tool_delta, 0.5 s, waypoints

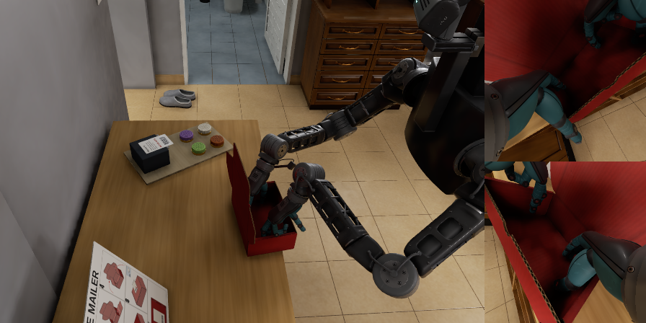R 90 1000 909, 4 100 -7, -71 -2 -70, 60, tips 16 12 125, 24 86 125, 6 90 126, -10 40 66. L 179 960 755, 27 94 -22, 95 -23 20, 96, tips 15 12 123, 24 -104 125, 6 -110 124, -12 -43 70. Base. Camera 1017, 3 66 75, 100 -5 0

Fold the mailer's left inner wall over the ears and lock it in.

R500488528504503502480t503507500i500499500m498484500r500500500 L505503523498500500500t500500500i500498500m497506501r501503496 B500500500
